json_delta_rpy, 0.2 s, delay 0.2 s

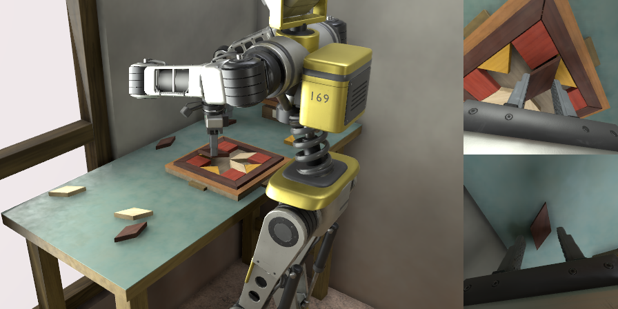R 492 -366 51, -1 0 -100, -97 23 1, 54. L 336 -76 62, 0 0 -100, 63 -77 0, 38. Base. Camera -510 1144 782, 48 -75 -45, -84 -54 1

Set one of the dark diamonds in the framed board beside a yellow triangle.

{"right": {"position": {"x": -0.2, "y": 1.1, "z": -11.8}, "rotation": {"roll": -0.1, "pitch": -0.4, "yaw": -0.5}}, "left": {"position": {"x": 0.8, "y": -0.2, "z": -4.4}, "grip": 0.25}}
